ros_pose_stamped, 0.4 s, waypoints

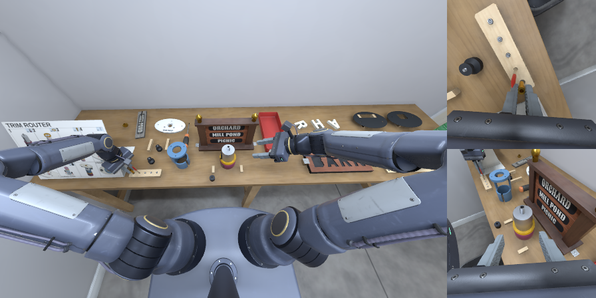R 374 -165 217, 33 71 -62, 91 -42 0, 60. L 392 441 57, 0 0 -100, -84 54 0, 12. Base. Head -3 56. Camera 43 -3 728, 55 -3 -83, -6 -100 0
right_pose: {position: {x: 0.3740, y: -0.1646, z: 0.2172}, orientation: {x: -0.758, y: -0.484, z: -0.370, w: 0.234}}
right_gripper: {position: 0.0596}
left_pose: {position: {x: 0.3924, y: 0.4415, z: 0.0572}, orientation: {x: 0.480, y: -0.877, z: -0.001, w: 0.000}}
left_gripper: {position: 0.0120}
base: {forward: 0.0000, left: 0.0000, turn_left: 0.000}
head: {pan: -0.056, tilt: 0.983}

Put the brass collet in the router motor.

right_pose: {position: {x: 0.3735, y: -0.1648, z: 0.2173}, orientation: {x: -0.758, y: -0.484, z: -0.370, w: 0.234}}
left_pose: {position: {x: 0.3888, y: 0.4431, z: 0.1364}, orientation: {x: 0.484, y: -0.875, z: 0.000, w: -0.001}}
left_gripper: {position: 0.0000}
